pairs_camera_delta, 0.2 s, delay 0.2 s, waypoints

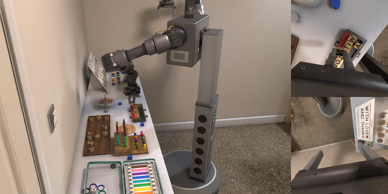R 166 -643 2119, 1 90 43, -99 6 -11, 110. L -100 35 1925, -5 85 53, 92 -17 35, 24. Base. Camera 1706, -1 -91 -42

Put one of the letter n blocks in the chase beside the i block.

R: position x=+0 y=+0 z=-1 | L: position x=+56 y=+13 z=+28 rotation rx=-0.3 ry=+14.5 rz=+6.4 grip=-24 | base forward=+0 left=+0 turn_left=+0.0
